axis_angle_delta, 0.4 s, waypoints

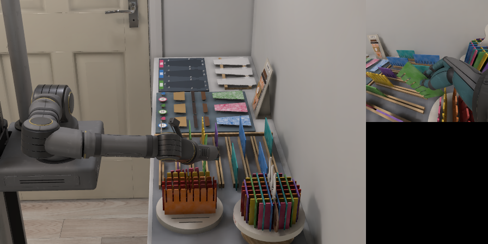R 491 -101 932, -1 78 -63, 100 -5 -8, 0, tips 12 33 105, 18 45 105, 4 45 105. Base. Camera 390 -1490 1811, 2 87 -49, 100 -3 0

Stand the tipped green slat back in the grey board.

position: -0.4 0.1 0.1; rotation: -0.02 -0.78 0.62 3.3; thumb: 0.0 1.0 -0.3; index: 0.0 -0.5 -0.2; middle: 0.0 -0.5 -0.2
base: 0.0 0.0 0.0
